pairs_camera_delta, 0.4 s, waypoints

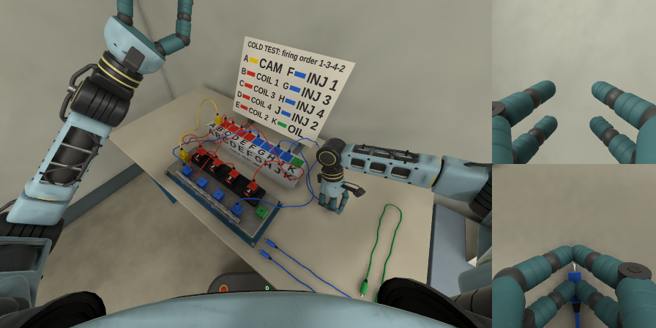R 309 152 575, 28 84 47, -81 47 -36, 0, tips 18 -7 130, 19 4 131, -19 7 130, -19 -5 131. L -119 -272 258, 65 -73 -19, 60 34 73, 30, tips 19 23 131, 19 -24 131, -19 -24 131, -19 23 131. Base. Head -2 52. Camera 1400, 0 -61 -79

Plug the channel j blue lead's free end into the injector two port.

R: position x=-10 y=+16 z=-11 rotation rx=-0.2 ry=+12.0 rz=+15.5 thumb thumb_x=+0 thumb_y=+11 thumb_z=-5 index index_x=+0 index_y=-18 index_z=-10 middle middle_x=+0 middle_y=-16 middle_z=-8 ring ring_x=+0 ring_y=+18 ring_z=-10 | L: position x=+0 y=+0 z=+0 grip=+1 thumb thumb_x=+0 thumb_y=+1 thumb_z=+0 index index_x=+0 index_y=+0 index_z=+0 middle middle_x=+0 middle_y=+0 middle_z=+0 ring ring_x=+0 ring_y=+0 ring_z=+0 | base forward=+0 left=+0 turn_left=+0.0 | head pan=+0.1 tilt=+0.0
